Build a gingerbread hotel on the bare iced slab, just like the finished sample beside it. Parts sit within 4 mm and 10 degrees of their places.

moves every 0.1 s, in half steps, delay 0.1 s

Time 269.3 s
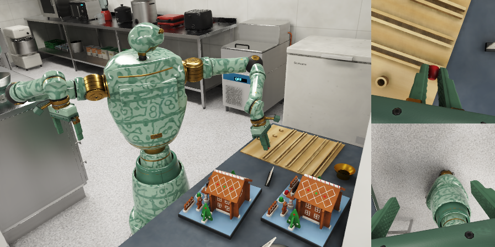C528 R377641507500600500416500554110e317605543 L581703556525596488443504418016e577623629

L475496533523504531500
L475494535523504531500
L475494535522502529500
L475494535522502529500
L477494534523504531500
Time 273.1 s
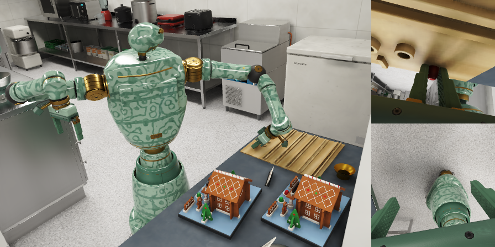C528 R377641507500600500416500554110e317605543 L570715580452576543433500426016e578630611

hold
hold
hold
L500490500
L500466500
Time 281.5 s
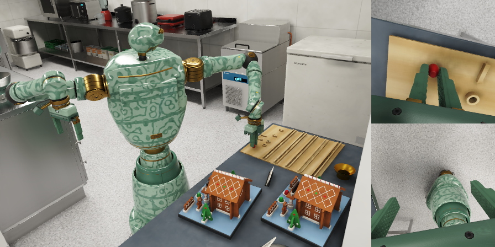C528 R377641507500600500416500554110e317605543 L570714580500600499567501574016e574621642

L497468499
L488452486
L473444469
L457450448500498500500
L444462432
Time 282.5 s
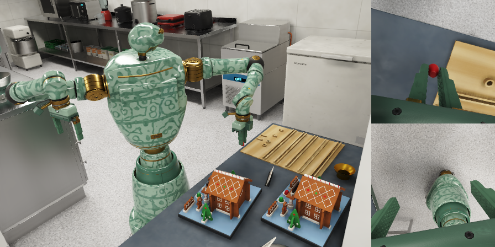C528 R377641507500600500416500554110e317605543 L551696557500600499564500577016e578622622

L436476425500494500500
L437486422498494501500
L434498420498496501500
L433508422500496500500
L434514421500494500500
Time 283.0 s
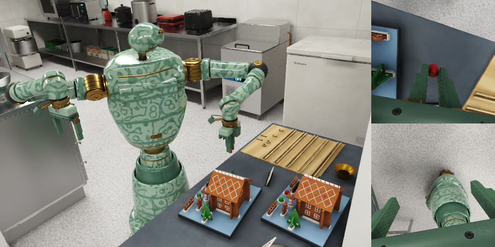C528 R377641507500600500416500554110e317605543 L534691535500600499561500580016e575621593

L434516421
L434516421498496501500
L434514420498496501500
L437516422498496501500
L439526426
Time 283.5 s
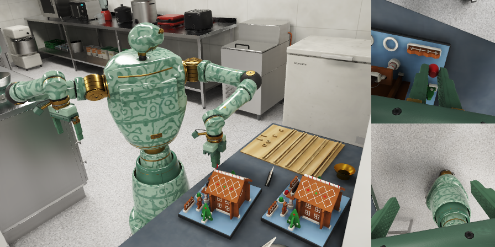C528 R377641507500600500416500554110e317605543 L515695514500600500557500582016e561623567

L445534434497498499500
L465542455
L484542477
L497528495
L502510499498500501500
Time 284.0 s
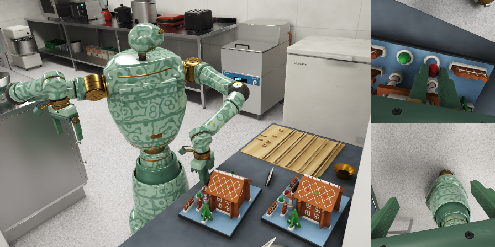C528 R376641507500600500416500554110e317605543 L503703500501600500555499583016e547629554

hold
hold
hold
hold
L501502502
L501506502
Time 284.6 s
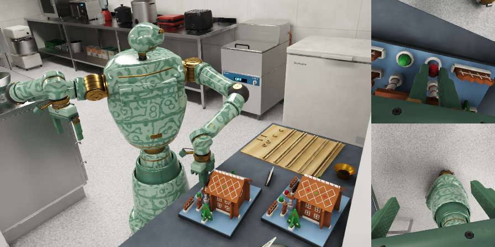C528 R377641507500600500416500554110e317605543 L503706499500600499556500583016e547630554

L502508499
L502508499
L500510500
L501510502500498500500
L501510502
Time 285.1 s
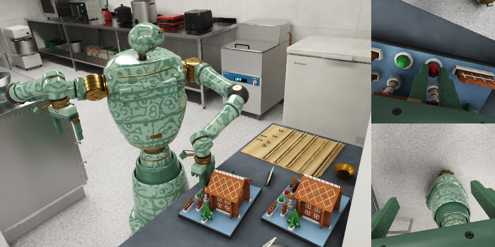C528 R377641507500600500416500554110e317605543 L504708499500600499556500583016e546632554

L500510500
L500508500
hold
hold
L501500502498500501512
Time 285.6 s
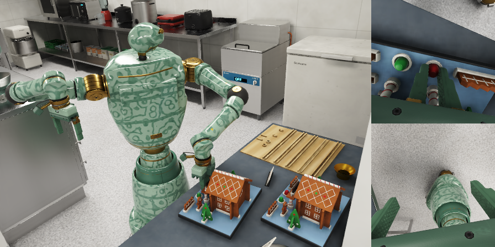C528 R377641507501600500416500554110e317605543 L504710499500600499555500584016e546633554

hold
L500500500500500500500
hold
L498494501
L501476502
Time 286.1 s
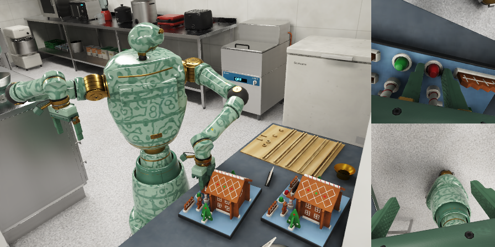C528 R377641507500600500416500554110e317605543 L504711499500600499555501584028e546633554

L504452503
L512430514500498500500
L523420531500494500500
L537420546500488500500
L546424557503484501500
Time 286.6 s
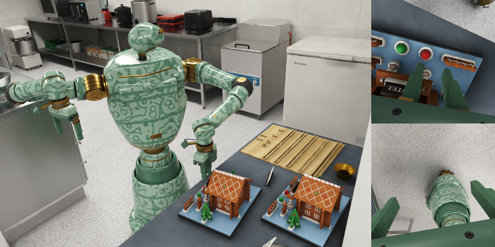C528 R377641507501600500416500554110e317605543 L507695503500600498552502585028e552625557

L550426562503480501500
L550430562502478499511
L550430562502476499500
L550428562502476499521
L551430564503476501500
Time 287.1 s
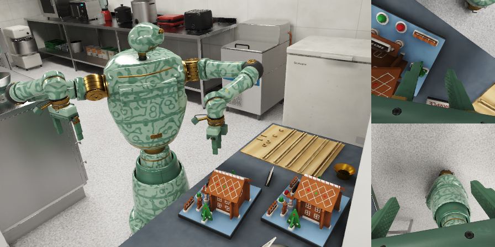C528 R377641507501600500416500554110e317605543 L521675519500600498535502594050e566612573

L552438565503476501500
L554474569502478499500
L553510567502482499500
L537534546503488501500
L519542524
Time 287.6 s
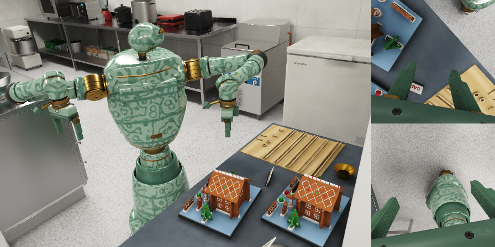C528 R377641507501600500416500554110e317605543 L534668536500600498516501599050e575607595

L507528510502498499500
hold
hold
hold
hold
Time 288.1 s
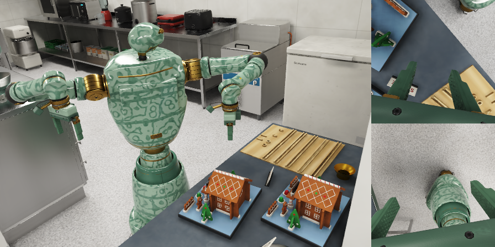C528 R377641507501600500416500554110e317605543 L536673538500600500515500599050e576611598

hold
hold
L500500500
hold
hold
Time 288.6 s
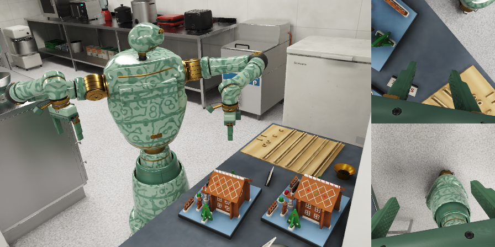C528 R377641507500600500416500554110e317605543 L536673538500600500515500599050e576611598

done
